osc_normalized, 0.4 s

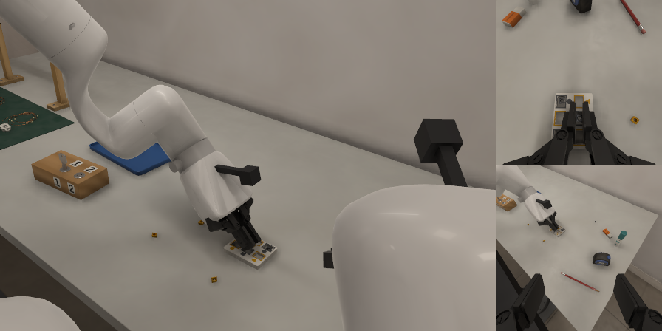R 353 -328 274, 58 56 -59, 70 -72 -1, 89. L 489 -7 42, 7 -71 -71, -99 -10 0, 8. Camera 9 -445 556, 64 58 -50, 68 -73 2

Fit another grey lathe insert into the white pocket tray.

[0.000, 0.000, 0.000, 0.000, 0.000, 0.000, -1.00, -0.001, -0.001, -0.018, 0.000, 0.000, 0.000, 0.86]
